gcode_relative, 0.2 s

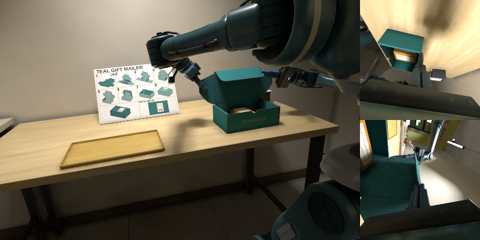R 541 -47 214, 29 94 18, -46 -3 89, 2. L 576 221 169, 0 -61 -79, 100 1 0, 2. Base. Camera -390 519 380, 93 -17 -33, -21 -97 -8

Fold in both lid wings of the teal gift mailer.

T1 G91 G1 X5.4 Y0.5 Z-8.3 A-0.1 B-12.1 C-0.3 S0.0
T2 G91 G1 X0.0 Y0.0 Z0.0 A0.0 B0.0 C0.0 S0.0
